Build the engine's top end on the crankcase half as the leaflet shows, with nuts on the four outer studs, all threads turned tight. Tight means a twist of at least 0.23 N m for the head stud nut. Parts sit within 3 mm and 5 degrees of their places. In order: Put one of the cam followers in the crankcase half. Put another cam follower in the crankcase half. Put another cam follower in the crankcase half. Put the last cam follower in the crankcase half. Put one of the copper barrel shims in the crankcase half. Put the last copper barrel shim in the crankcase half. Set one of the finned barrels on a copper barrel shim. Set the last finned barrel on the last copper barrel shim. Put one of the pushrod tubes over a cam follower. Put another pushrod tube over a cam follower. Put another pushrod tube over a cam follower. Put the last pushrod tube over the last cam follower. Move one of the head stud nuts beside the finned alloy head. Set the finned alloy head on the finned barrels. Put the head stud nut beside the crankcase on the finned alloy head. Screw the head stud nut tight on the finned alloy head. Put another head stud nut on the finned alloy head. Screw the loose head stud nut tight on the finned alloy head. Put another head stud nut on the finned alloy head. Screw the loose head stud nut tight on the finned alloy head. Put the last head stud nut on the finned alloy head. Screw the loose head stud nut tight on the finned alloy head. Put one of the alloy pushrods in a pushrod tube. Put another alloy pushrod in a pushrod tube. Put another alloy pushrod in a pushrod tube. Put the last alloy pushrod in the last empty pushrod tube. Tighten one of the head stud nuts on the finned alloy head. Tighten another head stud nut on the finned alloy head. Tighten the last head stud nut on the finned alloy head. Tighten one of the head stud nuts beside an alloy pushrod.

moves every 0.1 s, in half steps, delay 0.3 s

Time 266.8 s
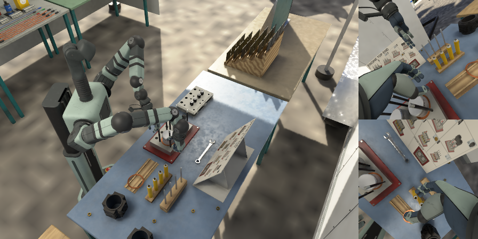C548 R484786468438566542556575465052t512507604i520572605m505572605r492534555e433718448 L454796501487597481421502561018t513476604i520445605m505445605r492466556e437713585

R498496475498500500500 L468514434503536494500
R497498493 L472516439505536495500
L473520443505536495500
L474526449503534494500
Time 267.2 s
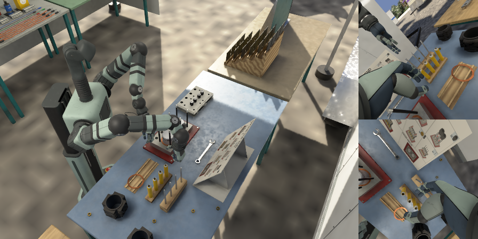C548 R484784457438566542556575465052t512507604i520572605m505572605r492534555e432717445 L447799486487598487441502581018t513476604i520445605m505445605r492466556e442715572

L477532454503534494500
L478536460503536494500
L482542464501536494500
L485546471501536494500
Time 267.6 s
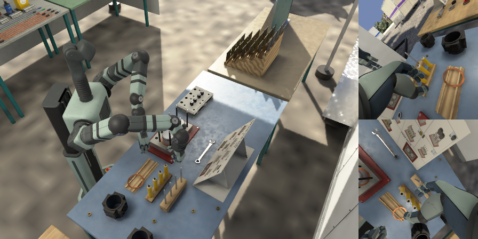C548 R484784457438566542556575465052t512507604i520572605m505572605r492534555e432717446 L442805474489599495465501594018t513476604i520445605m505445605r492466556e444719560

L488552478499534494500
L489556482499534494500
L492562488499536492500
L493566493499536492500e516554474
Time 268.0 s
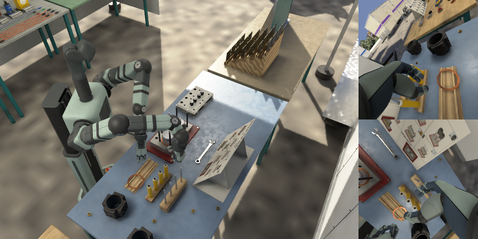C548 R484784457437566542556575465052t512507604i520572605m505572605r492534555e432717446 L439815467492600498492501600018t513476604i520445605m505445605r492466556e447727551

L496568497499534494500
L498568502499534494500
L498556502499528494500
L498540502499518496500
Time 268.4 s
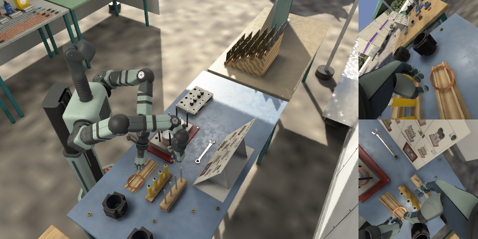C548 R484784457438566542556575465052t512507604i520572605m505572605r492534555e432717446 L438830465497600499519501598018t513476604i520445605m505445605r492466556e451738544

L498520502500510498500
L498506502
hold
hold
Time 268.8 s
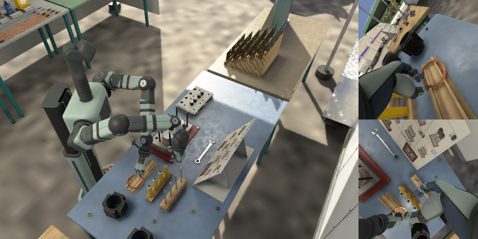C548 R484784457437566542556575465052t512507604i520572605m505572605r492534555e432717445 L438839465500600499535501594018t513476604i520445605m505445605r492466556e451745541

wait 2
R497500504 L499498504
R497500506 L499498506
R497498508
R497498506
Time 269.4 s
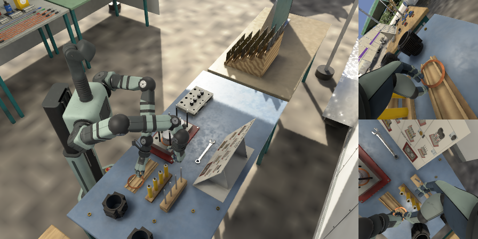C548 R484785457437566542556575465052t512507604i520572605m505572605r492534555e432717445 L438840465500600500535500594018t513476604i520445605m505445605r492466556e451745541

hold
hold
B500500498
B500500488
B501500471
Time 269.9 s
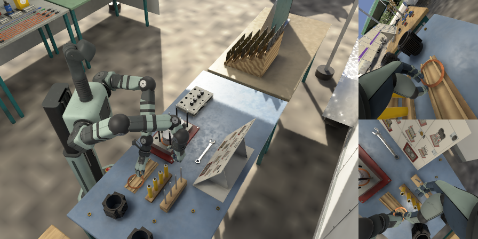C548 R484784457437566541556575465052t512507604i520572605m505572605r492534555e432717446 L439839465500600500535500594018t513476604i520445605m505445605r492466556e451745541

B501500455
B502500445
B502501442
B501501447
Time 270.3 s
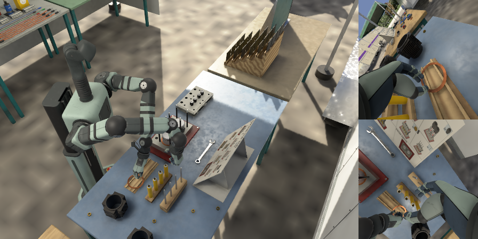C548 R479784448441566546553575460052t512507604i520572605m505572605r492534555e426717440 L434839459500600499542501591018t513476604i520445605m505445605r492466556e453745534

B501500460
B501500478
hold
hold
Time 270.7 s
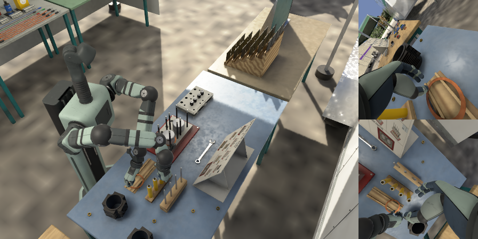C548 R467785430449566555546575453052t512507604i520572605m505572605r492534555e414717431 L425840449500600500556500583018t513476604i520445605m505445605r492466556e455745519

hold
hold
hold
L497502504
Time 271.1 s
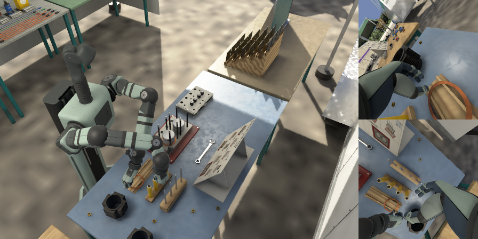C548 R467785430450566556546575452052t512507604i520572605m505572605r492534555e413717431 L425839448500600499557500582018t513476604i520445605m505445605r492466556e455745518

L497506508500498500500
L497504508
hold
hold
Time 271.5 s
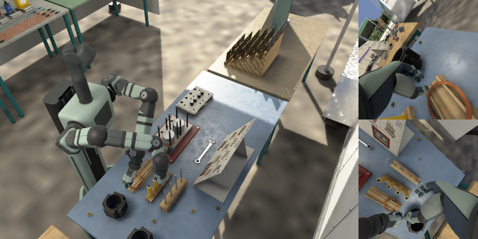C548 R466785429450566556546575452052t512507604i520572605m505572605r492534555e413717431 L424840449500600500556500583018t513476604i520445605m505445605r492466556e455745518

hold
L502516502
L501532504
L499532504498498500500
L500528502
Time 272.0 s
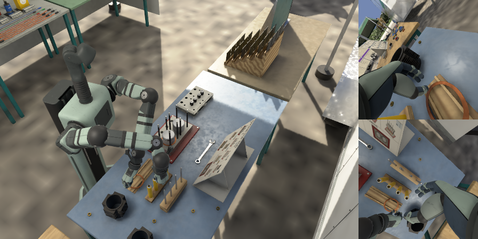C548 R466784429450566556546575452052t512507604i520572605m505572605r492534555e413717431 L424841449500600500556500583018t513476604i520445605m505445605r492466556e456746518

L500526502
L499524504
L497514504
hold
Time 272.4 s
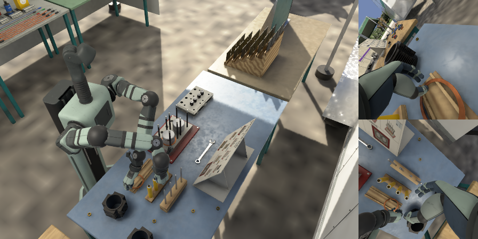C548 R466785429450566556546575452052t512507604i520572605m505572605r492534555e413717431 L425848449500600499555501583018t513476604i520445605m505445605r492466556e456752517

hold
Lt500499500i500501500m500501500
Lt500496500i500504500m500504500
Li500504500
Li500505500m500504500
Lt500497500i500505500m500504500
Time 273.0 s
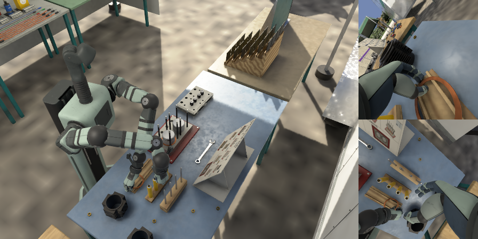C548 R466784429450566556546575452052t512507604i520572605m505572605r492534555e413717431 L424851449500600499555501583017t513475604i520446605m505445605r492466556e456753516

Lt500497500i500505500m500504500
Lt500497500i500505500m500504500
Lt500497500i500505500m500504500
Lt499500500i500501500m500504500
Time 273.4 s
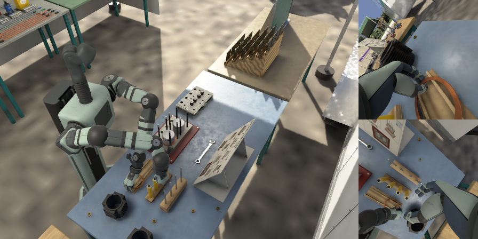C548 R466785429450566556546575452052t512507604i520572605m505572605r492534555e413717431 L424851449500600499555501583008t513471604i520452605m505451605r492466556e456753516

Lt500501500
Lt500495499i499503499m500501499r500500499
Lt501490497i499506498m500502498r500500498
Lt501488496r500500497
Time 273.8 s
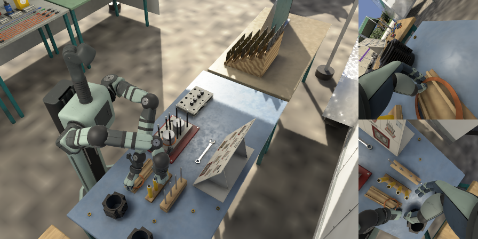C548 R466785429450566556546575452052t512507604i520572605m505572605r492534555e413717431 L424851449500600499555501583004t513471605i520454606m505455606r492466556e456753517

Lt501490497m500503499
Lt501490497i499506498m499504499r500500498
Lm499505498r500500498
Lr500500498
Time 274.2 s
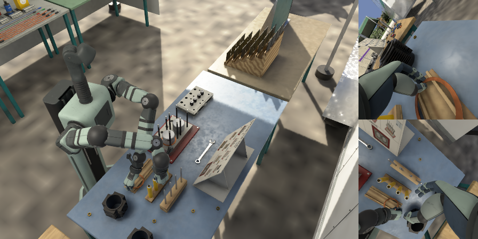C548 R466785429450566556546575452052t512507604i520572605m505572605r492534555e413717431 L425851449500600499555501583002t513469604i520455606m506454605r492466553e456753517

Li498507498r500500498
Lt502489496r500500498
L500496502t502490497m500504498r500500498
L501480504t502491497i498506497m500503498r500500498
L503464509t501492497i498505497r500499498
L504458513t501492498i499505498m500502499
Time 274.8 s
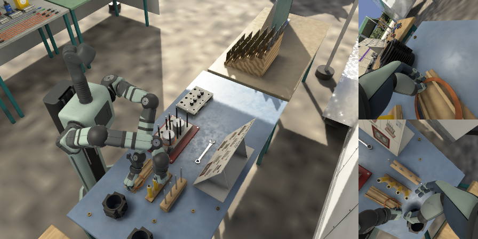C548 R466785429450566556546575452052t512507604i520572605m505572605r492534555e413717431 L424851449500600499555501583002t513469604i520456606m505455605r492466550e456753517

L506458515t501493498i499504499
L509458518r500499500
L511462520
L514466525i499503499m500501500
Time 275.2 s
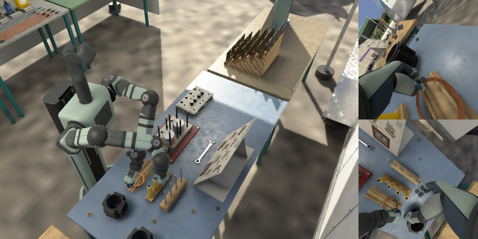C548 R466785429450566556546575452052t512507604i520572605m505572605r492534555e413717431 L425843451500600499555501583001t513470604i520456605m505455605r492465548e457746520

L515468529i500503499
L517472529t500497499r500500501e512480535
L519474530e512482535
L516466527e507476534
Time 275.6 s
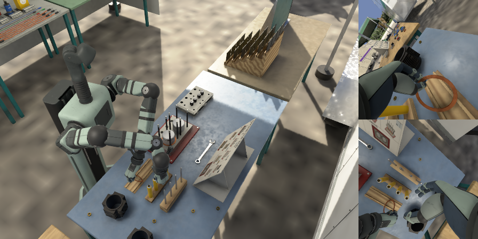C548 R466785429450566556546575452052t512507604i520572605m505572605r492534555e413717431 L428835455500600499555501583000t513466603i519458605m505457604r492465548e458738526

L512458522
R497498504 L507456517
L504460513
L503476507
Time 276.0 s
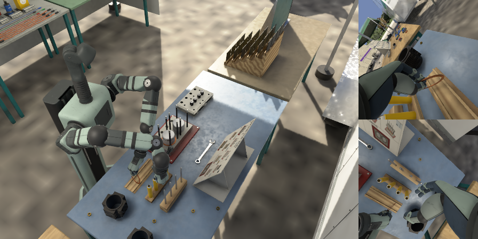C548 R466785429450566556546575452052t512507604i520572605m505572605r492534555e413717431 L432829461500600499555501583000t513466603i520459605m505457604r492465549e459733533

hold
hold
hold
hold
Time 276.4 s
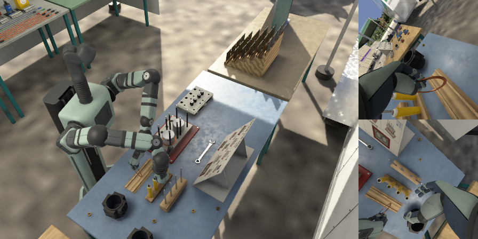C548 R466784430450566556546575452052t512507604i520572605m505572605r492534555e413717431 L434822463500600499555501583000t513465603i520459605m505457604r492465549e459729536

hold
L498472502504494499500
L498444502509484495500
L498422502511476494500
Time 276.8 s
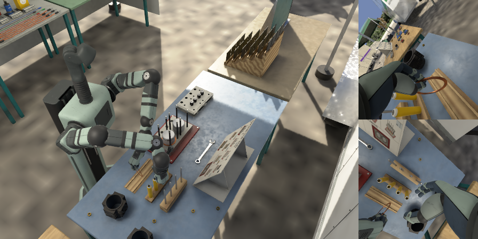C548 R466785429450566556546575452052t512507604i520572605m505572605r492534555e413717431 L434822463500600499555501583000t513465603i520459605m505457604r492465549e459729536

L497408504513472494500
L502406511515470494500
L509414518517468495500
L518424527517468495500e465456529
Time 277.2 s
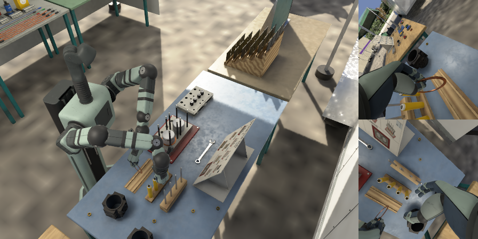C548 R466784429450566556546575452052t512507604i520572605m505572605r492534555e413717431 L434809463503600506544493590000t513465603i520459605m505457604r492465549e451716539

L524434536517470495500
L531444548516470499500
L535454557518470501500
L542464566518470501500
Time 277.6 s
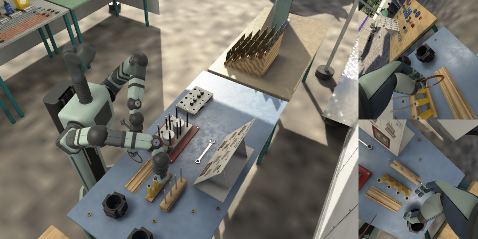C548 R466784429450566556546575452052t512507604i520572605m505572605r492534555e414717431 L437791468504598520520480596000t513465603i520459605m505457604r492465549e442705546

L547472573518470501500
L552480580518470503500
L555484584518470503500
L557486586520470501500
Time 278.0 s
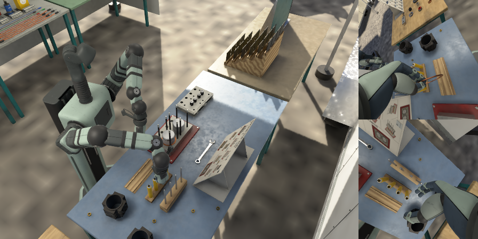C548 R466784429450566556546575452052t512507604i520572605m505572605r492534555e414717431 L445782481498594533498467594000t513465603i520459605m505457604r492465549e438700555

L557486585520470501500
L555484584518468503500
L555484584515470507500
L557486585515470509500e506504511
